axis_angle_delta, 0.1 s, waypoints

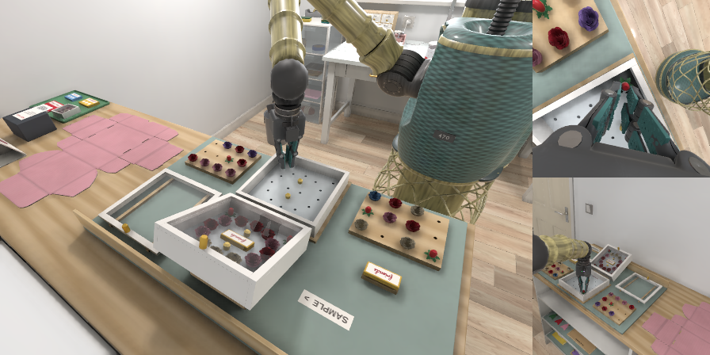R 634 -298 72, -5 -7 -100, -81 58 0, 13. Base. Camera 1130 94 528, -56 -53 -64, -67 74 -4

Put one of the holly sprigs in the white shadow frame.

position: 0.0 0.0 -0.6; rotation: 0.96 -0.28 0.09 0.3; gripper: 1.3
base: 0.0 0.0 0.0
